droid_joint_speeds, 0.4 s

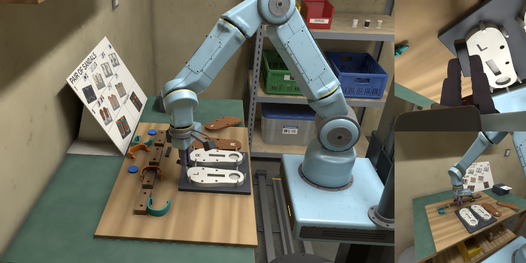R joints 6 29 28 112 -31 54 39, 494 120 98, -6 0 -100, -38 -93 2, 11. Torso joints 509. Camera 412 987 718, 5 -86 -52, -100 -6 2

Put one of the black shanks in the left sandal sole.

[0.24, -0.25, 0.28, 0.59, 0.09, -0.28, -0.61, 1.00, -0.001]
